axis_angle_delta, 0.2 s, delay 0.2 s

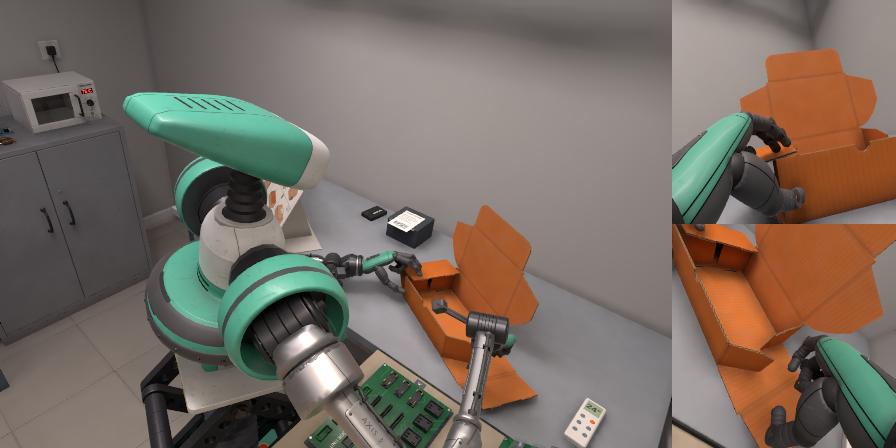R 484 -220 85, 3 2 -100, 90 44 4, 29, tips 16 17 107, 16 77 107, 7 43 74, -10 40 66, -21 39 60. L 502 75 69, 58 -65 -49, -65 -1 -76, 53, tips 15 -13 125, 24 -80 126, 5 -82 125, -10 -40 66, -21 -39 60. Base. Camera -130 -663 843, 39 75 -54, 90 -44 5

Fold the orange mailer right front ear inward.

right position: -0.3 0.7 -0.4; rotation: -0.01 0.07 -1.00 27.5; gripper: 2.8; thumb: 0.0 0.1 0.0; index: 0.0 -0.1 0.0; middle: 0.0 0.0 0.0; ring: 0.0 0.0 0.0; little: 0.0 0.0 0.0
left position: 0.1 -0.2 -1.7; rotation: 0.13 0.98 -0.13 3.0; gripper: 3.8; thumb: 0.0 0.0 0.0; index: 0.0 0.0 0.0; middle: -0.1 2.8 -0.8; ring: 0.1 -0.1 0.0; little: 0.0 0.0 0.0
